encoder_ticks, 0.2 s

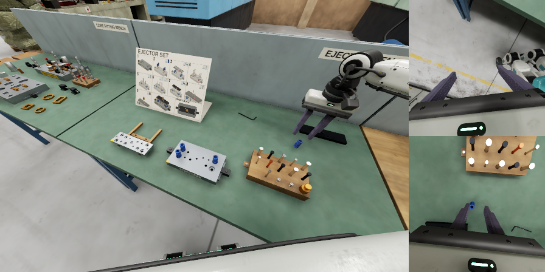R joints 98 70 -100 90 -87 87 -125, 463 -442 96, 0 1 -100, 57 82 1, 44. L joints 52 124 -45 114 113 -92 -1, 229 531 225, 0 0 -100, 0 -100 0, 128. Torso joints 329. Base. Head -7 49. Camera 148 -9 495, 65 -8 -75, -12 -99 0
3164,2847,908,3075,1059,3039,622,44,2642,3462,1534,3349,3338,1000,2033,128,329,0,0,2048,1970,2603

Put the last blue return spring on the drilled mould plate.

3142,2851,905,3037,1050,3016,581,44,2642,3462,1534,3349,3338,1000,2033,128,329,0,0,2048,1971,2603
